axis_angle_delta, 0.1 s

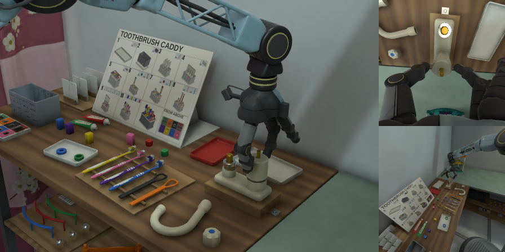R 881 -227 131, 0 0 -100, 89 45 0, 57, tips 0 -41 175, 30 124 157, 0 39 178, -30 123 159. Camera 347 -1058 683, 36 83 -44, 92 -40 0

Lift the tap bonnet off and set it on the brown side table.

position: 0.0 0.0 0.1; rotation: 0.00 0.00 -1.00 10.0; thumb: 0.0 -0.1 0.0; index: 0.0 0.0 0.0; middle: 0.0 0.0 0.0; ring: 0.0 0.2 -0.2
